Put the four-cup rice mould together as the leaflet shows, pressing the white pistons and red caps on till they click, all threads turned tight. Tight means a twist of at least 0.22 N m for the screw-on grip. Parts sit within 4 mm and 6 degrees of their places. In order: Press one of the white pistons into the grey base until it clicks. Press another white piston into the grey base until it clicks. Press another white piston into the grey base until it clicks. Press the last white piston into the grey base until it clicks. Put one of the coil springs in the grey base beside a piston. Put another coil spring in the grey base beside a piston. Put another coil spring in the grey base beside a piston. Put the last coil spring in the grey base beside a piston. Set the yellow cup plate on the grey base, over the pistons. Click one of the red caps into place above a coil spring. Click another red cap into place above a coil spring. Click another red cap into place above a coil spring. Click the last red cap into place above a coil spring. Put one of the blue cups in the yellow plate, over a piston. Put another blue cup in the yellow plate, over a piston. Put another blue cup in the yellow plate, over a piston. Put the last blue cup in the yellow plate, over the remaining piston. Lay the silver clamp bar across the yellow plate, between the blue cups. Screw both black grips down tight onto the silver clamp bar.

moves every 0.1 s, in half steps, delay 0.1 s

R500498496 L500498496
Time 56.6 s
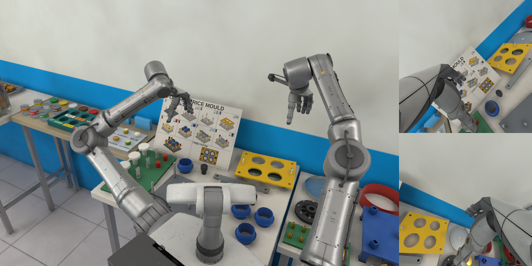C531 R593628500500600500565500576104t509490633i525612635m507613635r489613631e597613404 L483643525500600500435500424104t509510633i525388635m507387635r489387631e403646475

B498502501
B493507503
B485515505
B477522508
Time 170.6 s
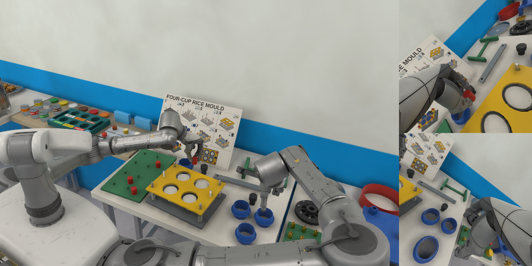C531 R560674435500600500552500585077t511505634i526597636m507598635r489543571e566607329 L502687506500600500423500436011t516463634i527433637m506438634r489454561e397666489

L568482424t502474490e576482482
L571484424t501475490m501506497
L568488424t501477491i496520493m501505498
L564494429t501478492i496519493m501504498
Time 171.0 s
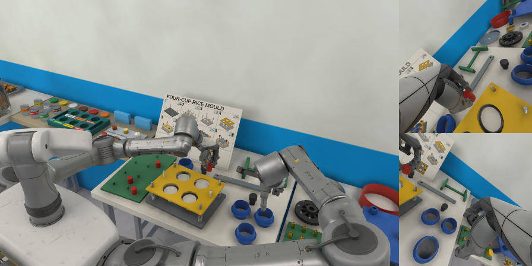C531 R560674435500600500552500585077t511505634i526597636m507598635r489543571e566607329 L517684490499600500422499437012t516463634i527433637m506437634r489453560e414663484

L548504448t501478492
L528512467t500478492
L510510485t500478492
L500506496t500478492
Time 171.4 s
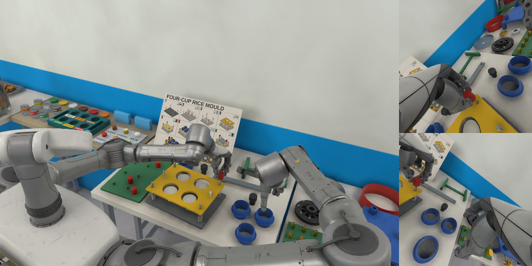C531 R560674435500600500552500585077t511505634i526597636m507598635r489543571e566607329 L525686482499600500422500437012t516463634i526433637m506437634r489453560e421663480

Lt500478492
Lt500478492i496520493
Lt500478492
Lt500478492
Lt500478492
Lt500478492
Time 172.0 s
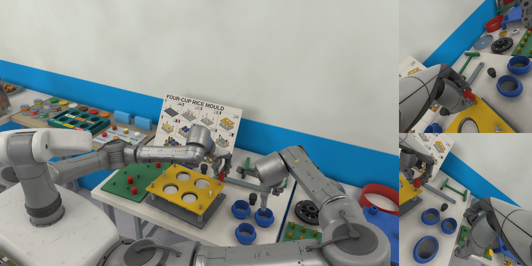C531 R560674435500600500552500585077t511505634i526597636m507598635r489543571e566607329 L525687482500600500422500437012t516463634i527433637m506437634r489453560e421664480

L496498500t500478492
Lt500479492
L496498500t500479492
Lt499479492
Lt499479492i496520492
Lt499479492
L496500500t499478492m500504498
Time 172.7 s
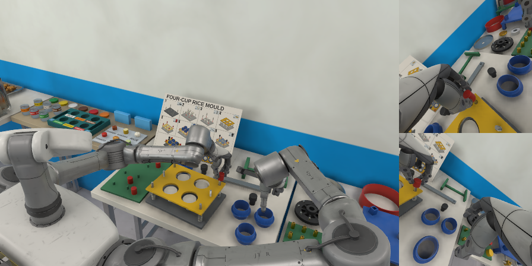C531 R560674435500600500552500585077t511505634i526597636m507598635r489543571e566607329 L525687482500600500422500437012t516464634i527433637m506437634r489453560e421664480

L492504503t499478492i496519493
L492508503t499478492
L495508502t499478492
L496508498t499478492
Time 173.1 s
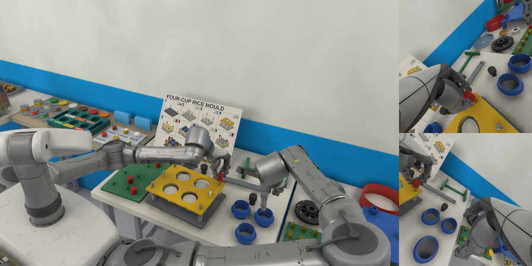C531 R560674435500600500552500585077t511505634i526597636m507598635r489543571e566607329 L524688483500600500422500437012t516464634i527433636m506437634r489453560e420665480

L496508498t499478492
L498508499t499478492
Lt499478492
Lt499478492i495520493
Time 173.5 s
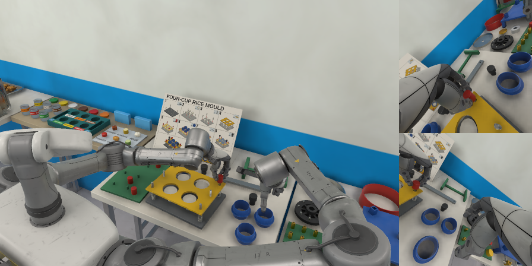C531 R560674435500600500552500585077t511505634i526597636m507598635r489543571e566607329 L524690483500600500422500437012t516464634i527433636m506437634r489453560e420666480

Lt499478492
Lt499478492i495520492m500503499
L496504498t501468486i494525489m500508496
L496518500t502462482i494528487m500511495
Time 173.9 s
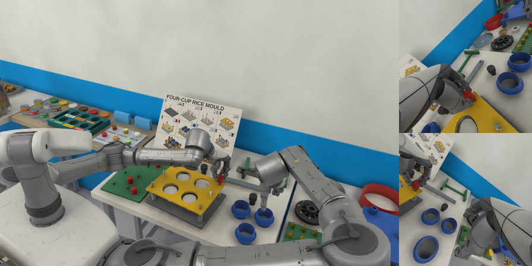C531 R560674435500600500552500585077t511505634i526597636m507598635r489543571e566607329 L524690483500600500422500437012t516464634i527433637m506437634r489453560e420666480

L496526500t502461482i496529487m500512495
L496528498t502462482i498530487
L496526498t502462482
L496528498t503457477i496532485m499513494
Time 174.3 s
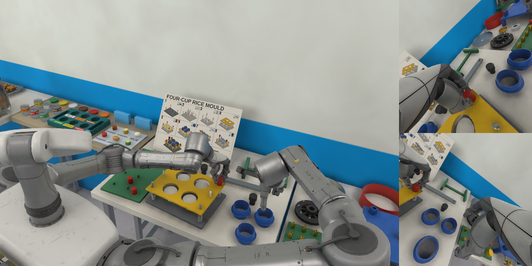C531 R560674435500600500552500585077t511505634i526597636m507598635r489543571e566607329 L524694483500600500422501437011t516463634i525433637m506439634r489453560e419669479

L498528499t507452472i495531486m499519489
Lt508448467i494533484m499521487
Lt508449467
Lt508449467m500514491
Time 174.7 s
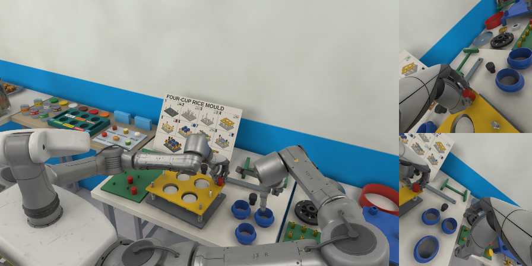C531 R560674435500600500552500585077t511505634i526597636m507598635r489543571e566607329 L524695483501600500422501437006t517462634i528433636m506447630r489453560e419670479

L501520498t508450467m500507495
L503514499t508451468m500505497
L503504499t508451468
L503496499t508451468m500504498
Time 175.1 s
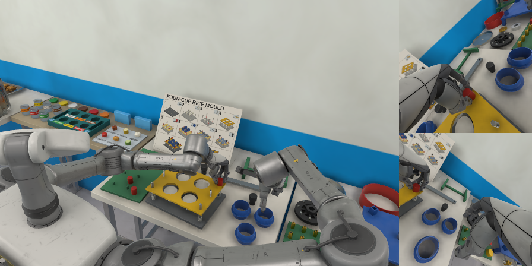C531 R560674435500600500552500585077t511505634i526597636m507598635r489543571e566607329 L523695483501600500422501437002t517461633i529432637m505453626r489453560e418670479

L503492499t508451468
L501490498t508451468
L502490496t508450467m500504497
Lt508451468
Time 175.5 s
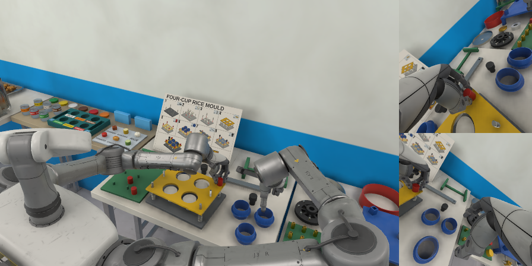C531 R560674435500600500552500585077t511505634i526597636m507598635r489543571e566607329 L523695483500600500422500437002t517461633i530432637m506453626r489453560e419669479

Lt508451468
Lt508451468m500503498
L503492499t503472488i494518494m500501499
L503496499t500499500i500501500m500500501
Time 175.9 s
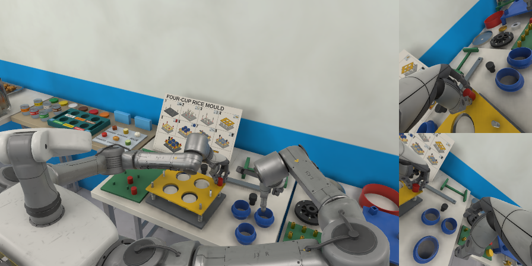C531 R560674435500600500552500585077t511505634i526597636m507598635r489543571e566607329 L523695483500600500422500437002t517461633i529432637m505454626r489453560e419669479

L504498497500498500500t500501500i500499500m500499500
L501498498
L501488498e505486503
L499470497m500498501
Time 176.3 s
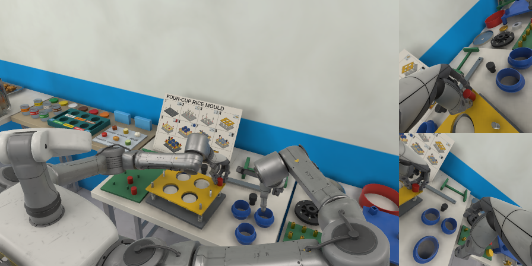C531 R560674435500600500552500585077t511505634i526597636m507598635r489543571e566607329 L524694483500600500423499436006t516465634i529431637m505454625r489453560e419668479

L487456505t500501499i500496500m499494502
L465454521t500504499i499495499m499485505r500502504
L441462542t499508500i497493498m500480507r500501506
L421474557t498510501i497493499m501478507r500501506
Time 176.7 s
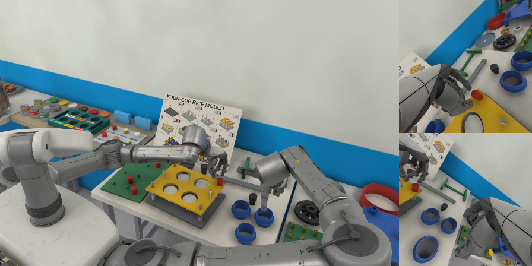C531 R561674435500600500552500585077t511505634i526597636m507598635r489543571e566607329 L518686487500600500423500436019t516469633i528426636m504440630r489455564e414665483

L411486563i498496500m502484505r500501506
L409494562500500500500i499499500r500502505e414502529
L409498562m501496501e414500525
L409502562e415502518
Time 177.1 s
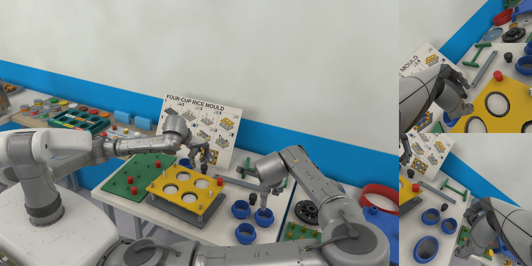C531 R560674435500600500552500585077t511505634i526597636m507598635r489543571e566607329 L501685499500600500423501436036t514475634i526422635m506425635r489456570e400666488

L409508562i500501500r500500501e413504513
L411510563500502500500m500499500
L411514563
L411520563
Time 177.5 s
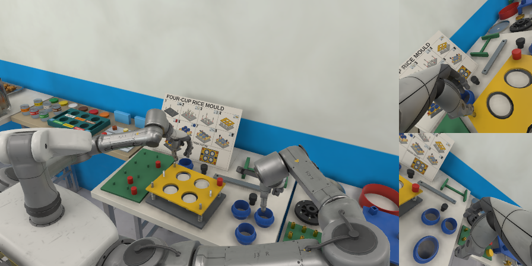C531 R560674435500600500552500585077t511505634i526597636m507598635r489543571e566607329 L482687513500600500422501437036t514476634i526423635m507423635r489457571e381666491

L412526561
L415530559
L420540554
L430550548
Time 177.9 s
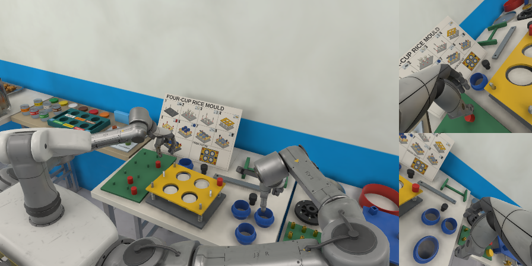C531 R560674435500600500552500585077t511505634i526597636m507598635r489543571e566607329 L462694527500600500422500437036t514476634i526423635m507423635r489456571e360669490

L449550535
L473540518
L491524505
L498508499
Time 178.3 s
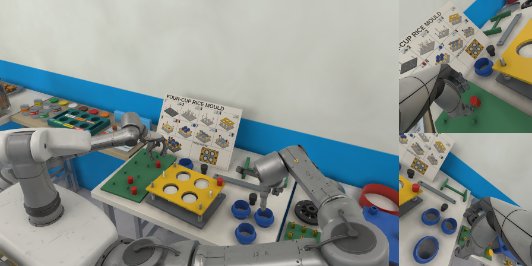C531 R560674435500600500552500585077t511505634i526597636m507598635r489543571e566607329 L456703533500600500422500437036t514476634i526423635m507423635r489456571e354672487

L499500497
hold
hold
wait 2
L501498498
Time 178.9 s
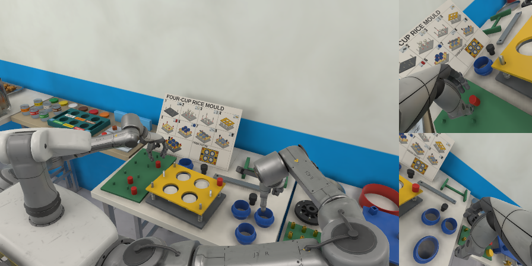C531 R560674435500600500552500585077t511505634i526597636m507598635r489543571e566607329 L456703532500600500422500437036t514476634i526423635m507423635r489456571e354672487

hold
hold
hold
L497512496
L497528496t500498500i500502500m500502500
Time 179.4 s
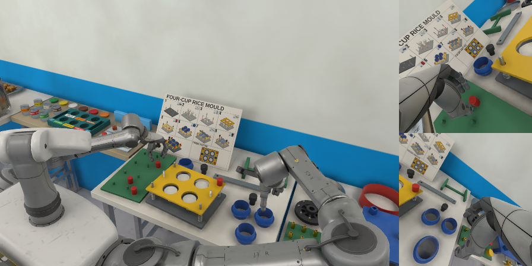C531 R560674435500600500552500585077t511505634i526597636m507598635r489543571e566607329 L456703532500600500422500437036t514476634i526423635m507423635r489456571e354672487

L499532497t501495500i500505500m500505500
L498526499m500505500
L498518499t501496500i500505500m500505500
L499512497t501496500i500505500m500505500
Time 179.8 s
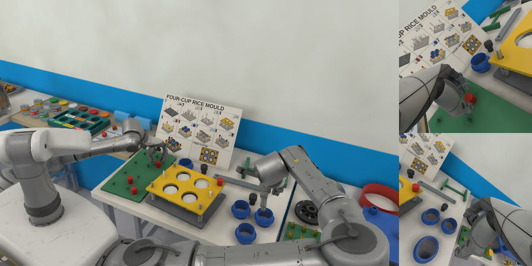C531 R560674435500600500552500585077t511505634i526597636m507598635r489543571e566607329 L456710532500600500422500437027t515471634i526428635m507428635r489456571e354676486

L499506497i500505500m500505500
Lt501496500i500505500m500505500
L498498499500498500500t501496500i500505500m500505500
Lt500501500i500501500m500505500
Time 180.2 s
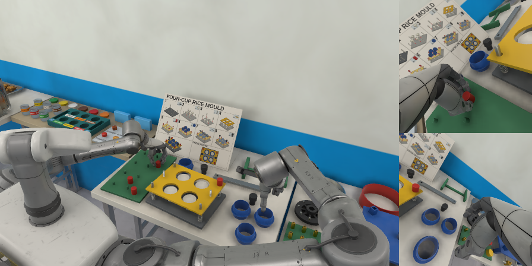C531 R560674435500600500552500585077t511505634i526597636m507598635r489543571e566607329 L456711532500600500422500437019t515468634i526433636m507433635r489456571e354676485

L498498499500498500500t500499500i499502500m500501500
L498496499500498500500t501487496i498507498m500505497r500500499
L500478496500498500500t503474492i498512496m500509495r500500497
L504456491t503475492m500510495
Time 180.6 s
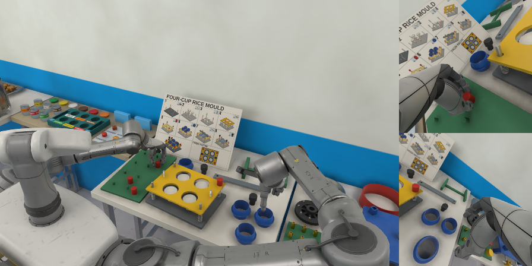C531 R560674435500600500552500585077t511505634i526597636m507598635r489543571e566607329 L456711532500600500423500436016t516467634i526434636m507436635r489456571e354676486

L520434477t502477492i498513495r500500497
L540422460500502500500t502478492r500500497e537466520
L553422446t502478492r500500497e548466521
L559426440500502500500t502475491i497514495m499512495r500500497
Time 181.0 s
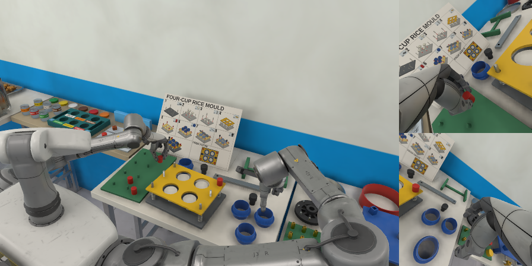C531 R560674435500600500552500585077t511505634i526597636m507598635r489543571e566607329 L462697526500600500423500436014t516466634i526435636m507436635r489456567e360669489

L560436438t503472489i497516494m499513494r500499497
L559448440500502500500t503469487i496517493m499515493r500499497
L545476453t503469487r500499497
L526500470500502500500t503470487
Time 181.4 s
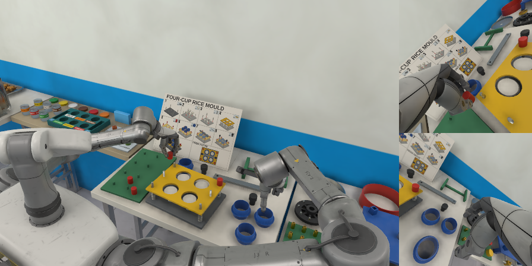C531 R560674435500600500552500585077t511505634i526597636m507598635r489543571e566607329 L473685515500600501423500437014t516465634i526435636m507436635r489456563e370666492

L509510487t503473489i497516494m499513494r500499498
L500506496t502479492i498513495m499510495
L498502499t502479493r500499499
Lt502479492r500499499
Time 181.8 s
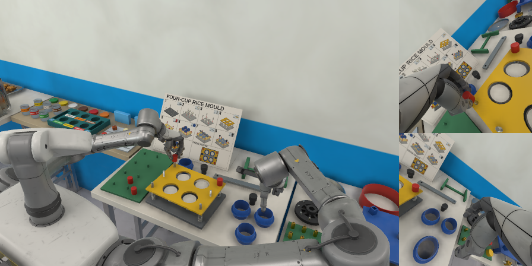C531 R560674435500600500552500585077t511505634i526597636m507598635r489543571e566607329 L477686511500600501422500437014t516465634i525434636m507436635r489455561e374667491

Lt502478493
Lt502478493i498513496
Lt502478493
Lt502478493m499510496
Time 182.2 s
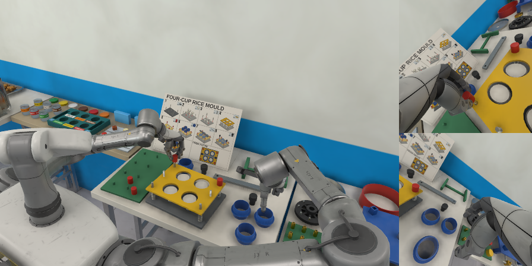C531 R560674435500600500552500585077t511505634i526597636m507598635r489543571e566607329 L477686511500600500422500437014t516466634i526435636m507436635r489454560e374667491

L496498500t502478493
Lt502478492
Lt502478492
L496498498t501478492
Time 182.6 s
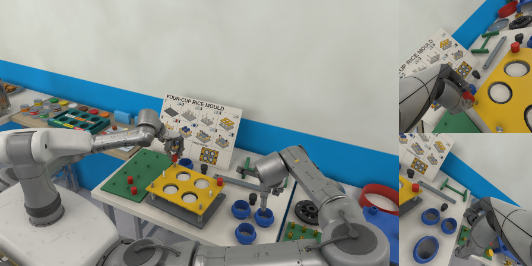C531 R560674435500600500552500585077t511505634i526597636m507598635r489543571e566607329 L477686511500600500422500437014t516465634i526435636m506436635r489454560e374667491

Lt501479492
Lt501479492
L498502499t501479492
L498506499t501479492
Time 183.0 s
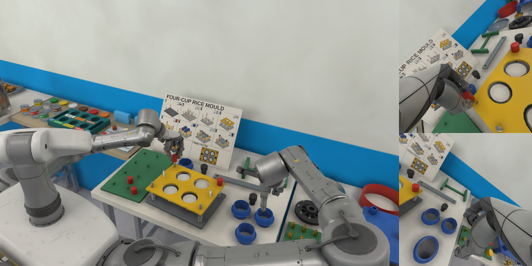C531 R560674435500600500552500585077t511505634i526597636m507598635r489543571e566607329 L477687511500600500422500437014t516465634i526435636m506436635r489454560e373667491

L496508498t501479493
L496508498t501479493i497513495
L496508498t501479493
L498510499t501479493
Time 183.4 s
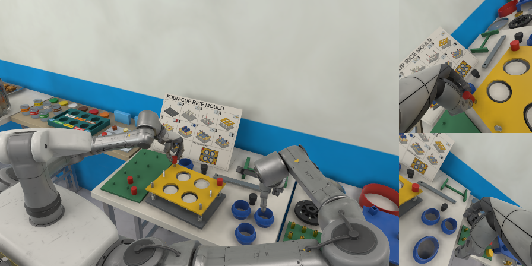C531 R560674435500600500552500585077t511505634i526597636m507598635r489543571e566607329 L477688511500600500422500437014t516465634i526435636m506436635r489454560e373668491

L498508499t501478493
Lt501478492
L496500498t501477492
Lt501476491i498514495m500510495
Lt501476491m500511495
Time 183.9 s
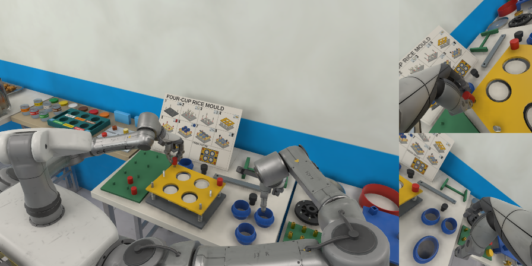C531 R560674435500600500552500585077t511505634i526597636m507598635r489543571e566607329 L477690511500600500422500437014t516465634i526435636m506436635r489454560e373669491

L498506499t503464484i496520492m499517492r500500501
L498518499t505458479i495523490m499520489
L498526499t505457477i494524489m499522488
L496528498t505458478
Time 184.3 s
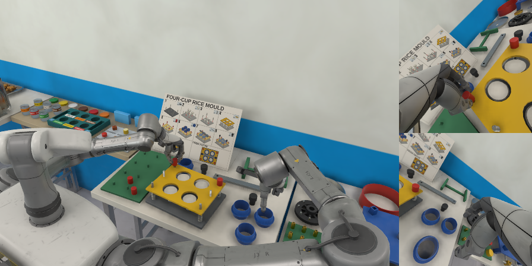C531 R560674435500600500552500585077t511505634i526597636m507598635r489543571e566607329 L477693511500600500422500437010t516464633i530439635m504437635r489454561e373671490

L497526501t506454473m501524486
L499528502t507451470i490518491m501527484r500500499
L499530502t507451469m501527484
Lt507452470i490520490
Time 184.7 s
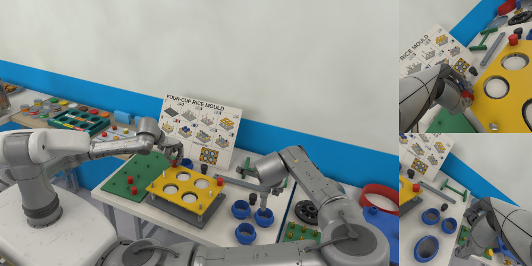C531 R560673434500600500552500585077t511505634i526597636m507598635r489543571e566607329 L477694510501600502422502438008t517461633i530440634m504435635r489454560e372673489

L500528504t507452469i493527486
Lt507451469
Lt508451469
L498520504t508451469
L498508504t508451469
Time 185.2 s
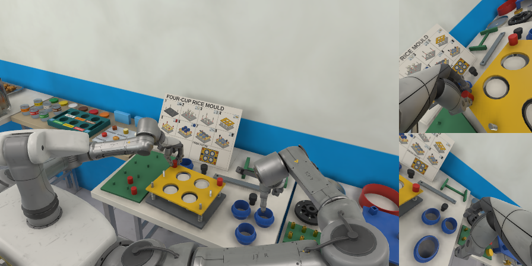C531 R560674434500600500552500585077t511505634i526597636m507598635r489543571e566607330 L477695510501600502422502437010t517462633i527436635m504436635r489454560e372673489

L498498504t508451469
L499492502t508451469
L499490502t508451469
Lt508451469
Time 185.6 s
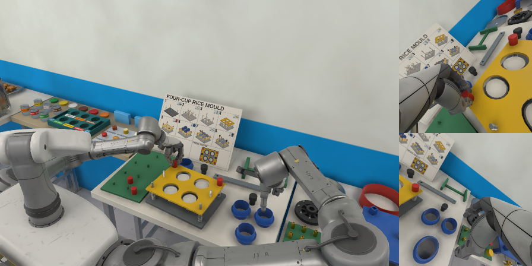C531 R560674435500600500552500585077t511505634i526597636m507598635r489543571e566607329 L477694511500600500422500438010t517462633i527436635m504436635r489454560e372672490

Lt508451469
Lt508451469
Lt508451469
L499492502t503472488i497515494m501515493
L499496502498498499500t500501500i500501500m500501500
L499498502i500499500m500499500
L499500502500498500500
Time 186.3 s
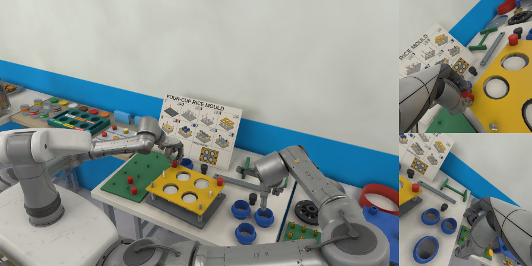C531 R560674435500600500552500585077t511505634i526597636m507598635r489543571e566607329 L477694511500600500422500437013t516465634i528436636m504435635r489454560e372672490

L499490502
L497472501t500498499i499500500
L485460499500506500500t500501499i499496500m500496500
L465458494500514500500t499504499i499492499m501492500r500502504
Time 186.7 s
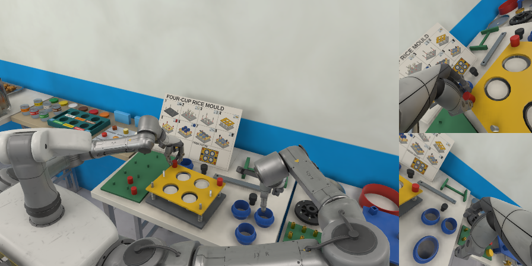C531 R560674435500600500552500585077t511505634i526597636m507598635r489543571e566607329 L477692511500600500423500436017t516467634i527434636m504434636r489454560e373671490

L438474490500522500500t499509501i499489499m501489500r500501506
L413492486500528500500t499509501m502491500r500501506
L399508484498532499500m501496500r500501506
L395520482498534499500m501499500r500501505e383488476
